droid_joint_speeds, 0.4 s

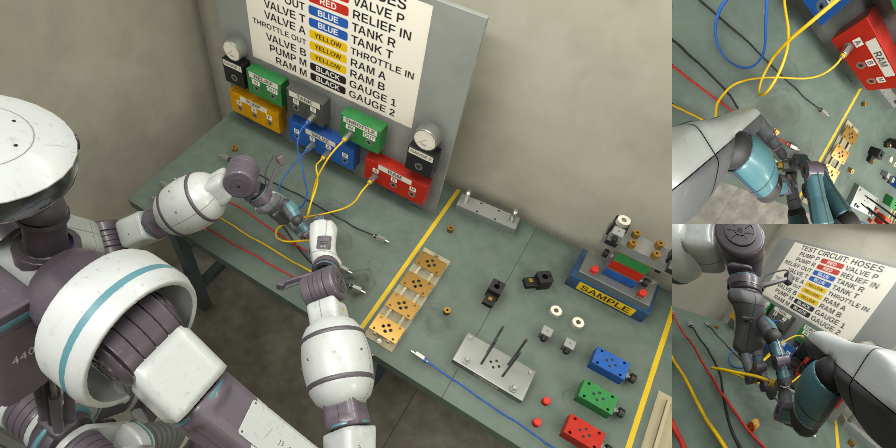R joints 16 58 -20 131 21 -29 30, 580 -197 924, 46 26 -85, 73 42 53, 1, tips 25 42 134, 29 71 136, 9 56 80. L joints 43 13 -38 114 46 -86 120, 567 -177 926, -15 -94 -30, -43 -21 88, 15, tips 21 -33 153, 23 -83 155, 8 -54 93. Torso joints 500. Base. Camera -68 -651 2067, 50 32 -80, 56 -83 2

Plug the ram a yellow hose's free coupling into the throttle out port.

[0.00, 0.00, 0.00, 0.00, 0.00, 0.00, 0.00, 1.00, 0.000, 0.000, 0.000, 0.000, 0.000, 0.000, 0.000, 0.000, 0.000, 0.00, 0.00, 0.00, 0.00, 0.00, 0.00, 0.00, 0.93, 0.000, -0.010, 0.000, 0.000, 0.013, 0.000, 0.000, 0.000, 0.000, 0.000, 0.000, 0.000, 0.000]
